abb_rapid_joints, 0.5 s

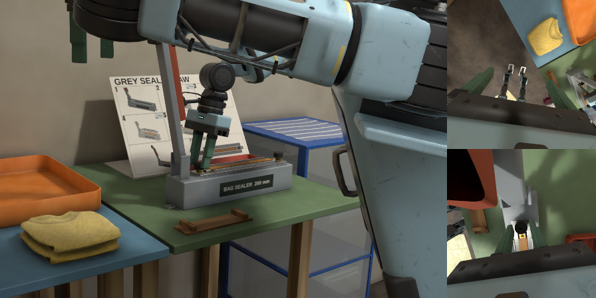R joints -27 102 22 116 92 -52 -20, 394 -410 101, 14 18 -97, 78 -63 0, 33. L joints 119 9 -71 76 -85 112 -110, 495 20 380, 0 0 -100, 0 -100 0, 110. Torso joints 465. Base. Camera 177 868 441, 12 -97 -23, -99 -13 4
T_ROB_R: MoveAbsJ [-27.0,102.3,21.5,116.1,91.8,-51.7,-19.7], vmax, fine, tool0;
T_ROB_R: g_MoveTo 32.9;
T_ROB_L: MoveAbsJ [118.6,9.0,-70.9,76.1,-85.2,112.1,-110.3], vmax, fine, tool0;
T_ROB_L: g_MoveTo 110.0;
Set_torso [465.2];
Set_base [0.0,0.0,0.0];

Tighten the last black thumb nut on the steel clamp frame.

T_ROB_R: MoveAbsJ [-34.2,108.6,28.1,108.1,106.8,-57.9,-80.4], vmax, fine, tool0;
T_ROB_R: g_MoveTo 17.9;
T_ROB_L: MoveAbsJ [119.2,8.9,-70.7,76.2,-85.1,112.5,-110.1], vmax, fine, tool0;
Set_torso [462.8];
